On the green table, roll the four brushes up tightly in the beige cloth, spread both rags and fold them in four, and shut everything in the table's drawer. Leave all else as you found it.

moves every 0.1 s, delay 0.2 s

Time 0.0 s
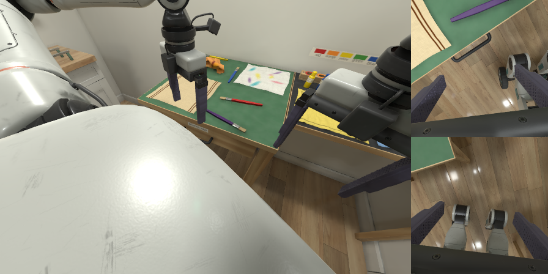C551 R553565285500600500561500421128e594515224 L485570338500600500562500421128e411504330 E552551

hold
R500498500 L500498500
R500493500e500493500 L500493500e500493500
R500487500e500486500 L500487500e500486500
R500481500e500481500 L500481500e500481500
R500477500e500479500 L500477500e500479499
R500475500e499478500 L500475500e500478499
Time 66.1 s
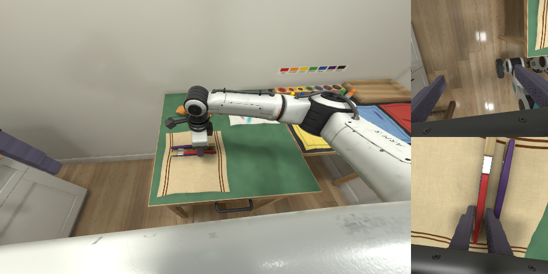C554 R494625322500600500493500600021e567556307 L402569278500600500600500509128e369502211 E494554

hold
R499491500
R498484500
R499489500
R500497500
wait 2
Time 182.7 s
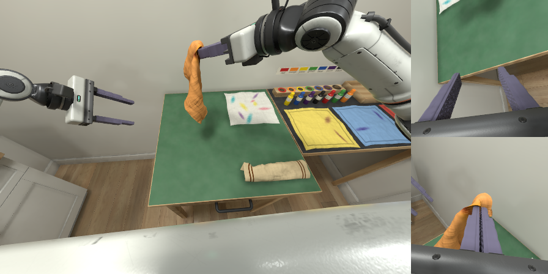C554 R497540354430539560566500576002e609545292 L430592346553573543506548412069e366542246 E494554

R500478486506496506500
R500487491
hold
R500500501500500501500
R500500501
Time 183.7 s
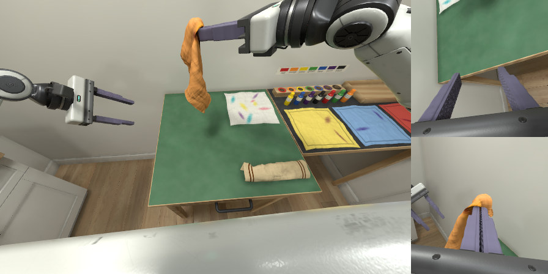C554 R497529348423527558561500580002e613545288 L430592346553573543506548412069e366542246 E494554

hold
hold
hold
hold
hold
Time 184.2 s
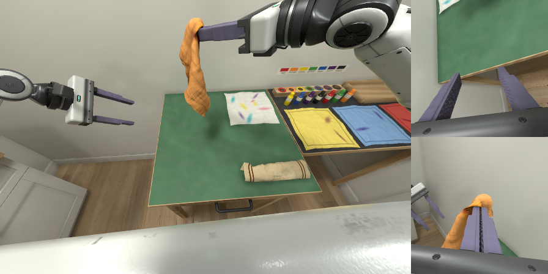C554 R497529348423527558561500579002e613545288 L430592346553573543506548412069e366542246 E494554

hold
hold
hold
hold
hold
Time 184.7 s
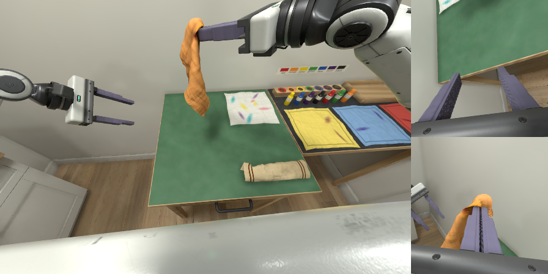C554 R497529348423527558561500580002e613545288 L430592346553573543506548412069e366542246 E494554

hold
hold
L505498501497501494531
L510495502493503488500
L511494503492504485500
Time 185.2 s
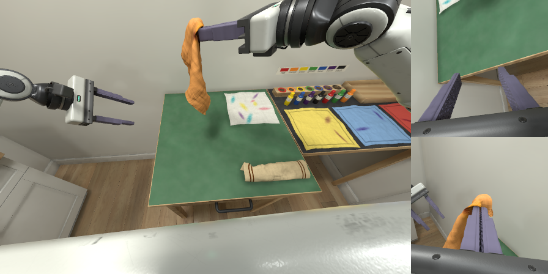C554 R497529348423527558561500580002e613545288 L430591346554572543506547412069e367543247 E494554

L511494502492504485500
L511493502493503486500
L511493502493503486500
L511493503492503486500
L511494503492504486500
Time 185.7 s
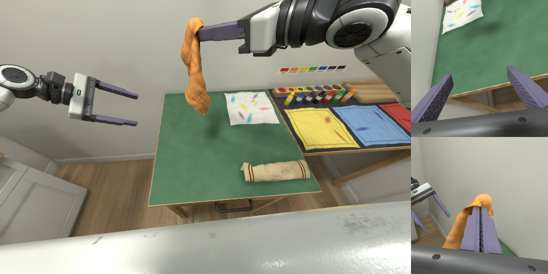C554 R497529348423527558561500579002e613545288 L436588347575560529511531406100e371548255 E494554

L512494502493504486500
L511494502493503486500
L511494503492503486500
L511494503492503486500
L511494502492503486500
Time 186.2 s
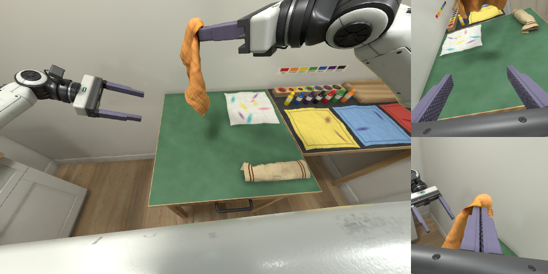C554 R497529348423527558561500579002e613545288 L442585348589542516511515402100e376553262 E494554

L510494502493503487500
L507497501496502492500
hold
hold
R500500501506498495500
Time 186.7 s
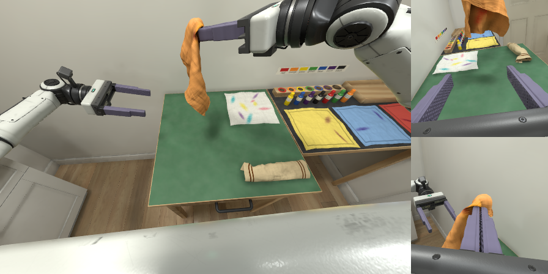C554 R497529348423527558561500580002e613545288 L447582349597522507507500400100e384559270 E494554

R500500502512495490500
R500499501514495489500
R500498501515495490500
R500499501515495490500e503492498
R500500501514495489500
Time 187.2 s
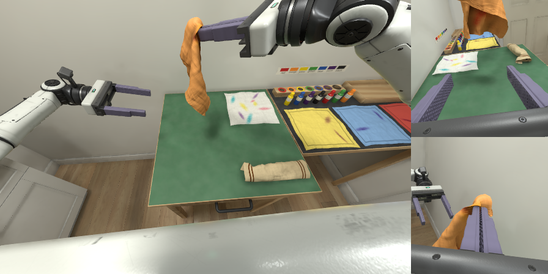C554 R497529348423527558555482581002e613544288 L447582349597522507507500400100e384559270 E494554

R500499501514495489500
R500499501514495489500
R500499501514495489500
R500499502514495490500
R500499502514495490500
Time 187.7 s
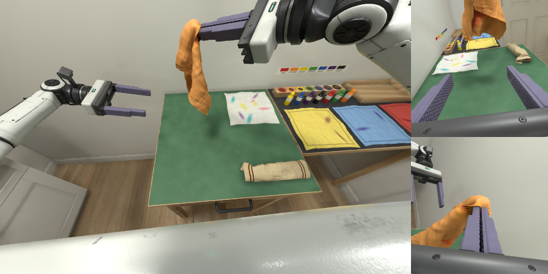C554 R497528349423527558540449576002e614540288 L447582349597522507507500400100e384559270 E494554

R500499501514495489500
R500499501514495489500
R500500502514495490500
R500500502514495490500
R500499501515495489500
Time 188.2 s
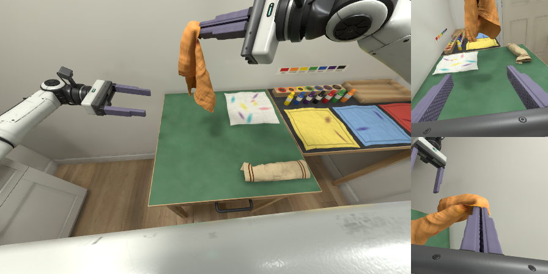C554 R497528350423527558518422560002e615537287 L447582349597522507507500400100e384558270 E494554

R500499501515495489500
R500499501514495489500
R500499501514495490500
R500500501514496490500
R500499501514496489500
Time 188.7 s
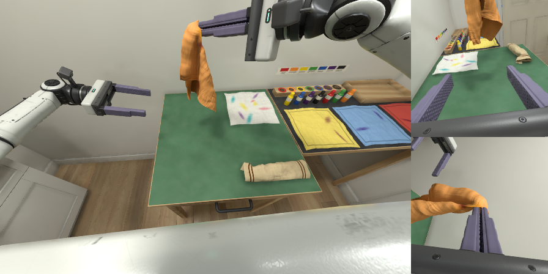C554 R497528351423527558497408539002e615536287 L447582349597522507507500400100e384558270 E494554

R500499501514495489500
R500500502514495489500
R500499502514495490500
R500499501514495490500
R500500501514495489500
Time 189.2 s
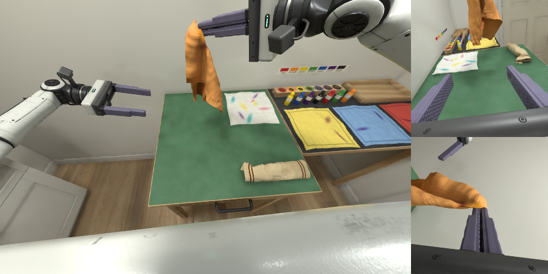C554 R497527351423527558473404508002e615533287 L447582349597522507507500400100e384559270 E494554

R500499502514495489500
R500499502514495489500
R500500501515495489500
R500499501515495490500
R499498501514495490500
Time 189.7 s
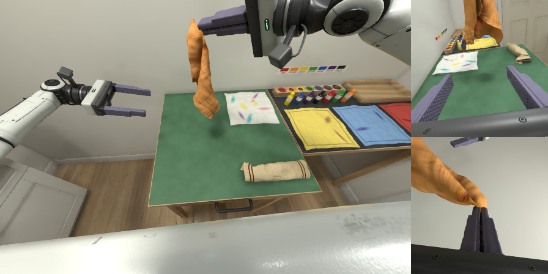C554 R497527352423527558454414480002e616531287 L447582349597522507507500400100e384559270 E494554

R500499501513495490500
R500500501508497494500
Re500494499
hold
L500500500
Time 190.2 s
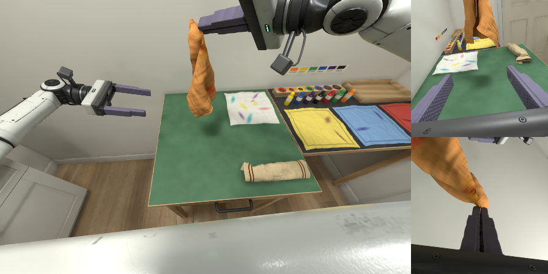C554 R497527353423527558444428459002e616529286 L447582349597522507507500400100e384558270 E494554

R500501499500500499500
hold
hold
hold
hold
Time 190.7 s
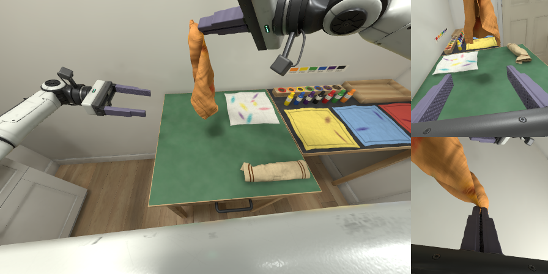C554 R497527353423527558443428459002e616529286 L447582349597522507507500400100e384559270 E494554

hold
hold
hold
hold
hold
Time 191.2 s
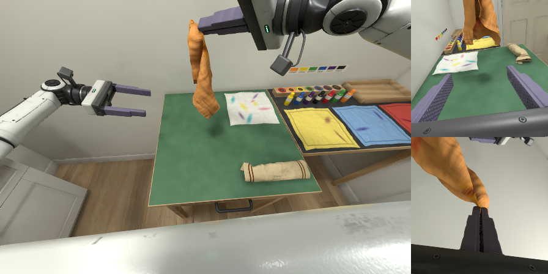C554 R497527353423527558444428459002e616529286 L447582349597522507507500400100e384559270 E494554

hold
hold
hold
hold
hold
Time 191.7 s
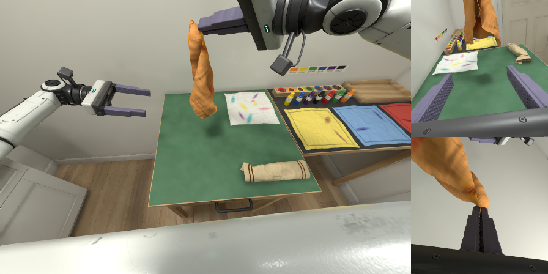C554 R497527353423527558444428459002e616529286 L447582349597522507507500400100e384559270 E494554

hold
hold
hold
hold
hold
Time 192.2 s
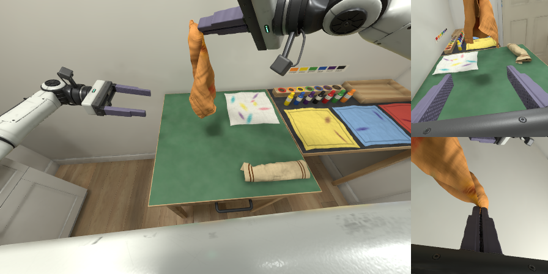C554 R497527353423527558444428459002e616529286 L447582349597522507507500400100e384559270 E494554

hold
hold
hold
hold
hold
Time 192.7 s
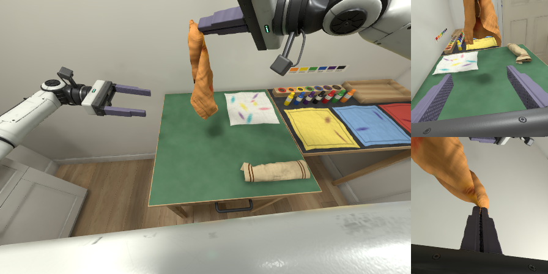C554 R497527353423527558444428459002e616529286 L447582349597522507507500400100e384559270 E494554

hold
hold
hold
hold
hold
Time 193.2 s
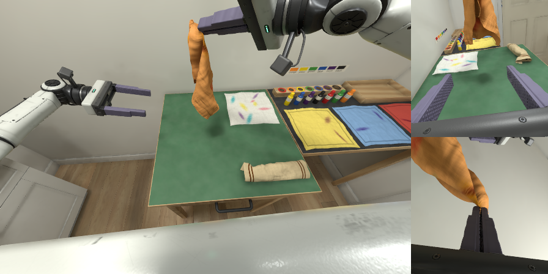C554 R497527353423527558444428459002e616529286 L447582349597522507507500400100e384559270 E494554

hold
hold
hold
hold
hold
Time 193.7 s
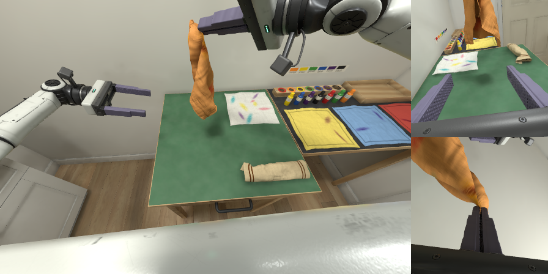C554 R497527353423527558444428459002e616529286 L447582349597522507507500400100e384559270 E494554

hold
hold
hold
L519504490500500495496e502521490
L538508480500500490500e504538480
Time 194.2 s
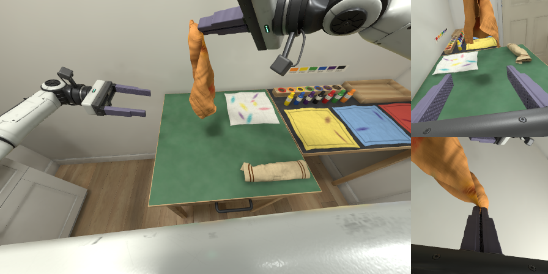C554 R497527353423527558444428459002e616529286 L447582349597522507507500400100e384559270 E494554

L543510477501500488500e508540478
L540508479501500488500e512536481
L538507483501500487496e515532485
L536505486501500487500e520531489
L534503490501500488496e524528493
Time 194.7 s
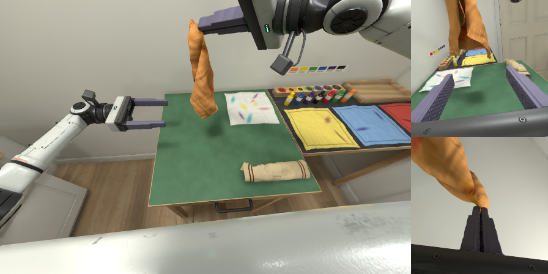C554 R497527353423527558444428459002e616529286 L469586338600501507507500400093e389578260 E494554

L531502494501500489500e523522497
L528501498501500493496
L527500501500500498500
L526499502500500500496
L524499502
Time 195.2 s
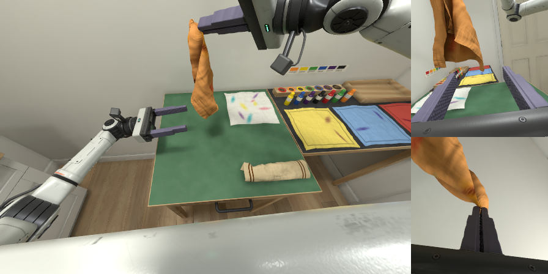C554 R497527353423527558444428459002e616528286 L486587335599485507507500400085e400588258 E494554

L522498502500500500496
L521497501
L519496501500500501496e505499506
L516495501e503498506
L509496501500500500496e502499503
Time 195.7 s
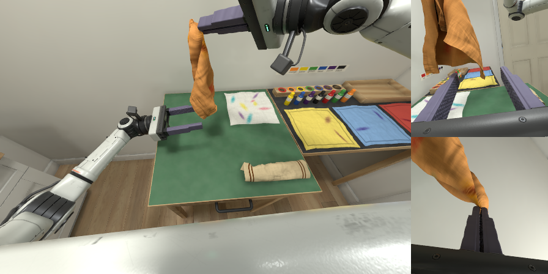C554 R497527353423527558444428459002e616528286 L498585336599485507507500400073e405590261 E494554

hold
L500500500500500500496
hold
L500501500500500500496
hold
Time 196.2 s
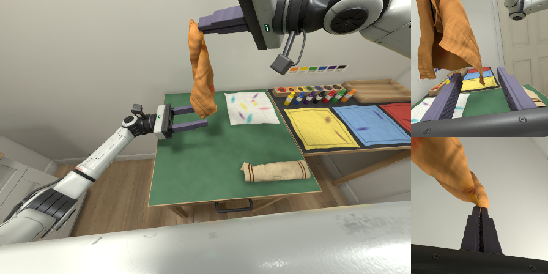C554 R497527353423527558444428459002e616528286 L500584337599485507507500400065e406590262 E494554

L499500500500500500496
hold
L500500500500500500496
hold
L500500500500500500496
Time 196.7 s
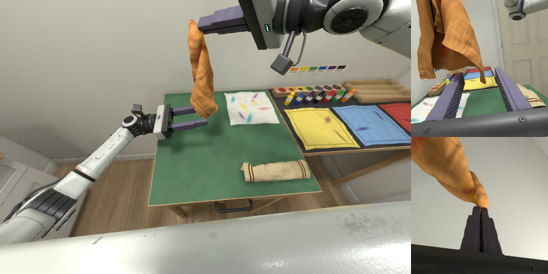C554 R497527353423527558444428459002e616528286 L500584337599485507507500400053e406590262 E494554

hold
L500500500500500500496
hold
L500500500500500500496
hold
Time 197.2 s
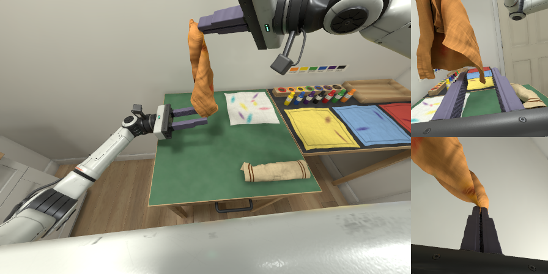C554 R497527353423527558444428459002e616528286 L500584337599485507507500400045e406590262 E494554

L500500500500500500496
hold
L500500500500500500496
hold
L500500500500500500496
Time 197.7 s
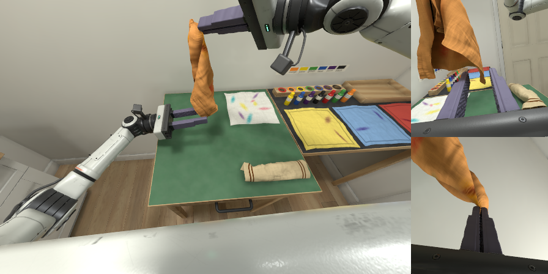C554 R497527353423527558444428459002e616528286 L500584337599485507507500400033e406590262 E494554

hold
L500500500500500500496
hold
L500500500500500500496
hold
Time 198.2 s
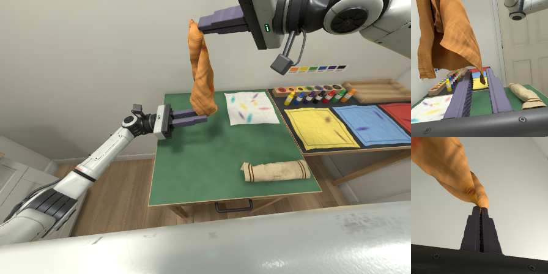C554 R497527353423527558444428459002e616528286 L500584337599485507507500400025e406590262 E494554

L500500500500500500496
hold
L500500500500500500496
hold
L500500500500500500497
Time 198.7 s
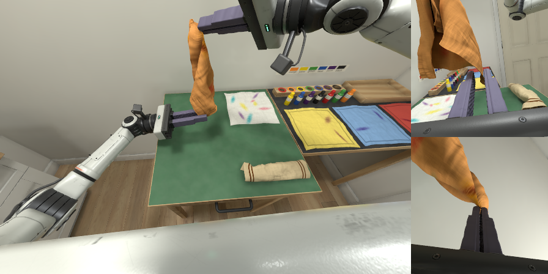C554 R497527353423527558444428459002e616528286 L500584337599485507507500400013e406590262 E494554

hold
L500500500500500500497
hold
L500500500500500500497
hold
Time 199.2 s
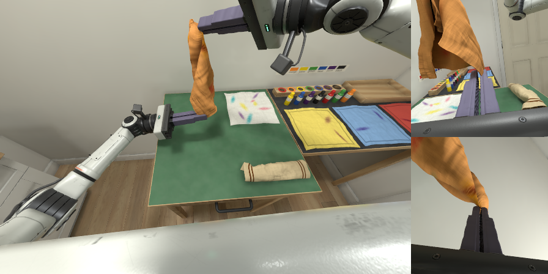C554 R497527353423527558444428459002e616528286 L500584337599485507507500400004e406590262 E494554

hold
hold
hold
L500500500500500500506
R503500501498500501500 L498498500500500501500
R512501501493501504500 L491494500500499505500
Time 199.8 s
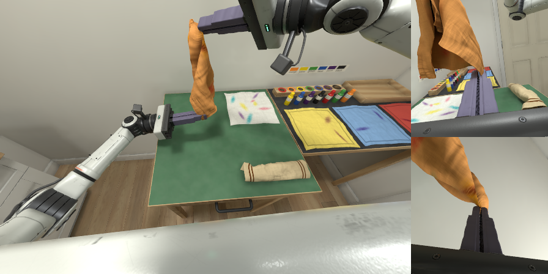C554 R497527353423527558444428459002e616528286 L500584337599485507507500400002e406590262 E494554

R520502501488502506500 L486490501501499509500
R523503501486503506500 L484488500501500511500
R522503501486503506500 L484487500501500511500
R521503500486502507500 L485487501502499510500
R520504500486502507500 L487487501502499510500
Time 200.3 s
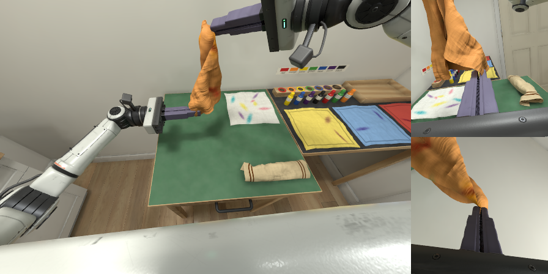C554 R507528353423531555450416477002e621529280 L493579337600501508508503400002e396582263 E494554

R520504501485502507500 L487487501501500510500
R519504501485502507500 L488486501501500510500
R517506500486502506500 L489486501501499511500e485475505
R516505500486503506500 L489486501501499511500e486475505
R515505500486503507500 L490486501502500510500e489477505
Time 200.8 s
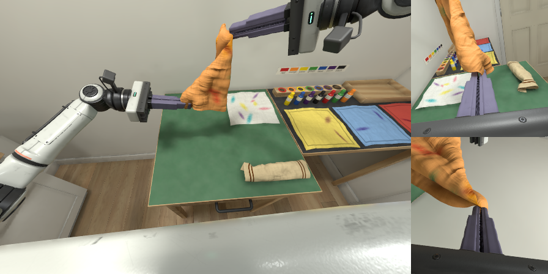C554 R517530353420535549462408504002e625531274 L486572337597521510509507401002e387570265 E494554

R514506500486502507500 L492486501502500510500
R513507500486502506500 L493485502501499510500
R511506499486502506500 L494485502501499511500
R508507499486503507500 L495485501501499511500
R506507499486503507500 L496485502501499510500
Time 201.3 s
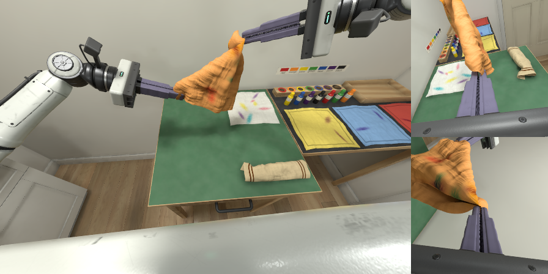C554 R525533353418537543475408531002e627532271 L482564338591539512508512401002e383558268 E494554

R505507499486502507500 L497485502501500510500
R503507499486502506500 L499484502502500510500
R501507499486502506500 L500484502502498511500
R500507498486502507500 L500483502501498511500
R500508498486503507500 L500483502501498510500
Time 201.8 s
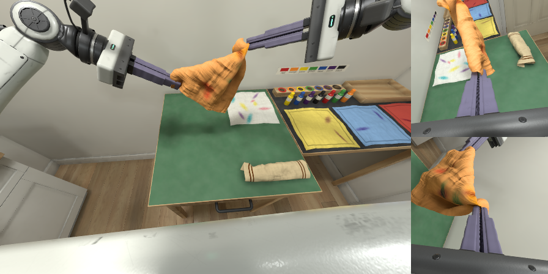C554 R527537352415537537488418556002e628534270 L480555339581557515507516402002e384546274 E494554

R501509498486503506500e501498499 L501483502502498510500
R500509498486502507500 L502483502502497511500
R500509498486502507500 L502483502501497511500
R500511498486502507500 L503482503501498511500
R499511497486502507500 L503482503501498510500
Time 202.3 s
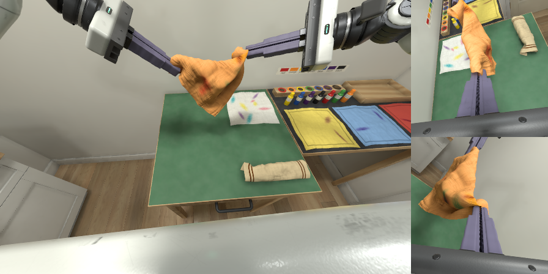C554 R527542351411534531502435576002e628535269 L481546340567571520508520402002e389534281 E494554

R500511497486503506500 L503482503502497510500
R500511498486503506500 L504481503502497511500
R499512497486502507500 L505480503501498511500e521469509
R499513497486502507500 L506481503501498511500
R498512497486502507500 L507481503502497510500
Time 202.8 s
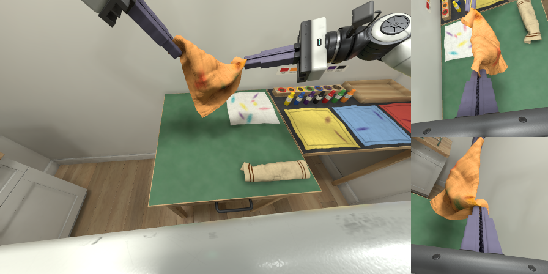C554 R527549350408530526513459590002e628537269 L483535342550583524508524403002e399519287 E494554

R498513497486502506500 L508480503502497510500
R498513497486502506500 L508480503502498511500
R498513497486503507500 L509480504502498511500
R497514497486503507500 L510480504501497510500
R498512497487502506500e499511499 L510482503501498509500
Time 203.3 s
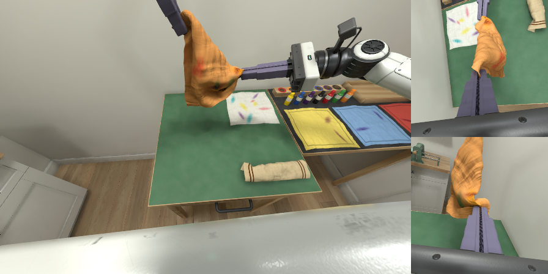C554 R525556348406525523520487597002e628540268 L487524344531591529507528404002e414503289 E494554

R499506498 L506490502
R500502499498500501500 L501497501501499501500
R499500500
hold
hold
